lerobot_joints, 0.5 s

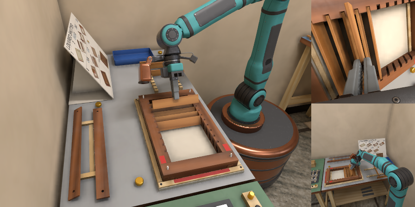R joints -18 0 110 35 66 -1, 600 297 98, -5 54 -84, -7 84 54, 5. Camera 793 966 607, -13 -77 -62, -99 16 2
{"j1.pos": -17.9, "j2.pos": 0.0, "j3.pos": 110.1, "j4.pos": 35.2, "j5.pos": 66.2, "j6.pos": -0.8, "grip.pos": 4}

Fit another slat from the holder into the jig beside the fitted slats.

{"j1.pos": -21.7, "j2.pos": 2.4, "j3.pos": 111.0, "j4.pos": 44.4, "j5.pos": 61.5, "j6.pos": -3.2, "grip.pos": 0}
